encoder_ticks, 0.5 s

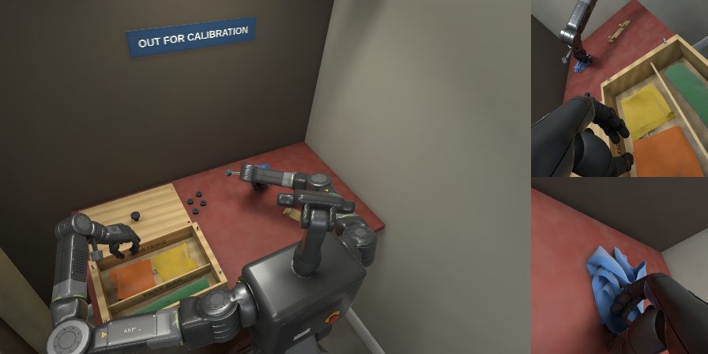R joints 76 20 -90 58 37 -84 84, 636 -246 867, -8 -21 -97, 74 -67 8, 25, tips 14 26 125, 24 66 126, 6 67 125, -10 40 66, -22 39 60. L joints 73 76 -63 91 119 -84 -65, 411 380 1033, 0 0 -100, -16 99 0, 18, tips 15 -30 124, 24 -63 125, 6 -64 125, -10 -40 66, -22 -39 60. Torso joints 321. Base. Camera -318 369 2026, 59 -41 -69, -49 -87 9
2913,2275,1022,2702,2473,1088,3007,25,14,26,125,24,66,126,6,67,125,-10,40,66,-22,39,60,2881,2909,1333,3084,3405,1090,1304,18,15,-30,124,24,-63,125,6,-64,125,-10,-40,66,-22,-39,60,321,0,0,2048

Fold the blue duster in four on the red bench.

2913,2272,1023,2681,2471,1102,2997,7,15,35,125,24,54,126,6,57,125,-10,40,66,-21,39,60,2881,2909,1333,3084,3405,1090,1304,18,15,-30,124,24,-64,125,6,-64,125,-10,-40,66,-21,-39,60,321,0,0,2048
